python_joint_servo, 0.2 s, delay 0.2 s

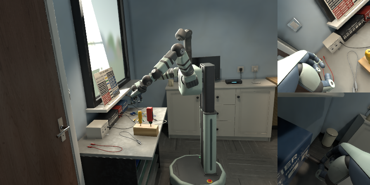R joints 84 20 54 41 66 17 54, 626 -400 39, 45 -5 -89, -26 -96 -7, 0, tips 14 30 91, 16 44 92, 5 37 54, -8 35 48. L joints 162 25 -32 106 -26 -24 -31, 481 385 306, -3 -17 -98, -99 16 0, 10, tips 15 -24 90, 14 -55 91, 5 -37 62, -8 -34 56. Torso joints 735. Base. Camera 341 1750 739, 8 -96 -25, -99 -6 -8
right.servo_j([1.465, 0.356, 0.935, 0.718, 1.145, 0.290, 0.943])
right.gripper.move(0.000)
right.move_thumb(0.014, 0.030, 0.091)
right.move_index(0.016, 0.044, 0.092)
right.move_middle(0.005, 0.037, 0.054)
right.move_ring(-0.008, 0.035, 0.048)
left.servo_j([2.833, 0.428, -0.565, 1.846, -0.455, -0.423, -0.540])
left.gripper.move(0.010)
left.move_thumb(0.015, -0.024, 0.090)
left.move_index(0.014, -0.055, 0.091)
left.move_middle(0.005, -0.037, 0.062)
left.move_ring(-0.008, -0.034, 0.056)
torso.move(0.735)
base.move(0.000, 0.000, 0.000)

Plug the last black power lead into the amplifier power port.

right.servo_j([1.455, 0.337, 0.927, 0.672, 1.130, 0.271, 0.917])
right.move_thumb(0.015, 0.035, 0.089)
right.move_index(0.017, 0.039, 0.089)
right.move_middle(0.005, 0.037, 0.055)
right.move_ring(-0.008, 0.035, 0.049)
left.servo_j([2.831, 0.429, -0.563, 1.844, -0.455, -0.423, -0.539])
left.gripper.move(0.009)
left.move_middle(0.005, -0.037, 0.063)
